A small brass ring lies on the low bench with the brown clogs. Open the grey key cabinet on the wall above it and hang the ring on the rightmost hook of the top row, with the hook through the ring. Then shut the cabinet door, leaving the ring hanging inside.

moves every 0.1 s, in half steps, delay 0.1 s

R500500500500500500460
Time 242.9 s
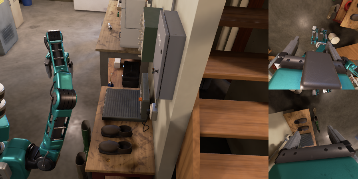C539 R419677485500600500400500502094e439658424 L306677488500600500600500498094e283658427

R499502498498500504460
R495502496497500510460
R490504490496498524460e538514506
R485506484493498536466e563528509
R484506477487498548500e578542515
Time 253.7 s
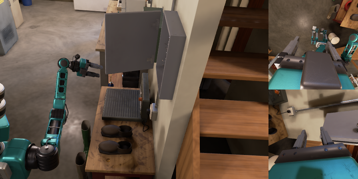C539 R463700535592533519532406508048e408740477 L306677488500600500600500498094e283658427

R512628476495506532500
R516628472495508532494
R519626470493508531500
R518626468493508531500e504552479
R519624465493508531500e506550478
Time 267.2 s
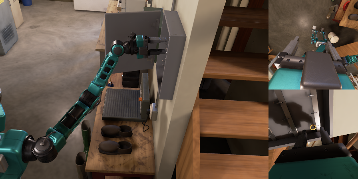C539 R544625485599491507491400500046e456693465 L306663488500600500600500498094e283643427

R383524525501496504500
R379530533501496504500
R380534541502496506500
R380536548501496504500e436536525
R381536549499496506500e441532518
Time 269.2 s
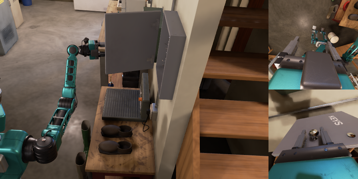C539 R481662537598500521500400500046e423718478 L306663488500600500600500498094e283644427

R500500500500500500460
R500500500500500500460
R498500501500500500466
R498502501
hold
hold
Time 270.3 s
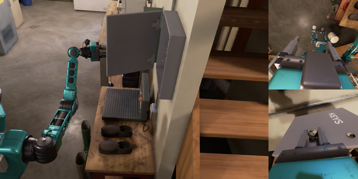C539 R484661530598500520500400500033e424721478 L306663488500600500600500498094e283644427

R547502407500512500500e533534490
R558502409500512500500
R568502412500512500500
R576502418500512500500
R583502428500512500500
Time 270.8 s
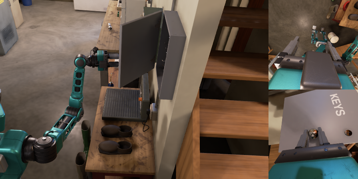C539 R498661506599500512500400500033e432730475 L306663488500600500600500498094e283643427

R589502436500512500500
R594502445500512500500e558494483
R595502456500512500500
R593502466500510500500 L501500502
R580502479500508500500
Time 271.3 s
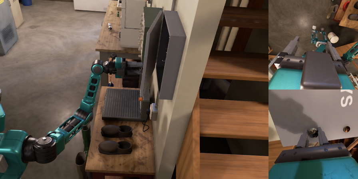C539 R522661489600500503500400500033e445730471 L306663487500600500600500498094e283643427

R566502487500508500500
R545502493
R527502499
R513502500500502500500
R507502502
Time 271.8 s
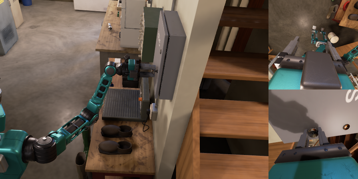C539 R536661486600500499500400500033e453727468 L306663488500600500600500498094e283643427

hold
R501502502500502500500
hold
hold
R501502502500502500515
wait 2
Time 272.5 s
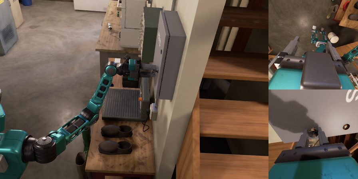C539 R537661486600500499500400500033e453727468 L306663488500600500600500498094e283643427

hold
R500498500
hold
R497498500
R490500500
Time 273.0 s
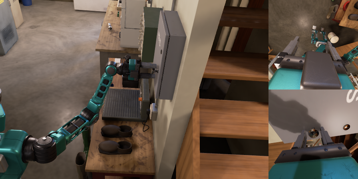C539 R537661486600500498500400500048e453727468 L306663488500600500600500498094e283643427

R476500501
R456500502
R437500504
R428500503e472516509
R431500503
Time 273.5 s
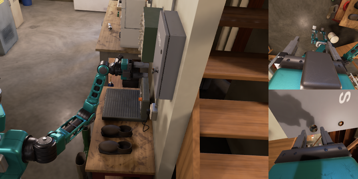C539 R525661487600500498500400500048e449729470 L306663488500600500600500498094e283643427

R451500503
R470500501
hold
R497500500
hold
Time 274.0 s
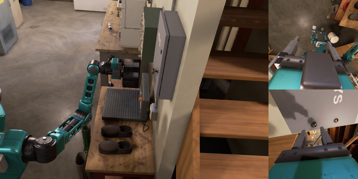C539 R515661487600500498500400500048e444731471 L306663488500600500600500498094e283643427

hold
hold
hold
hold
hold
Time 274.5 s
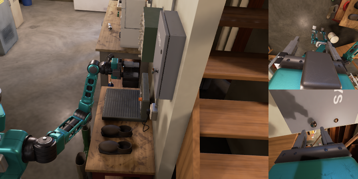C539 R515661487600500498500400500048e444731471 L306663488500600500600500498094e283643427

hold
hold
hold
hold
hold
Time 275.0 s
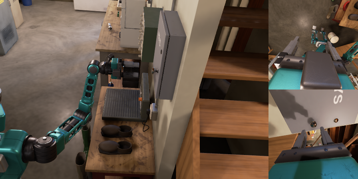C539 R515661487600500498500400500048e444731471 L306663488500600500600500498094e283643427

done
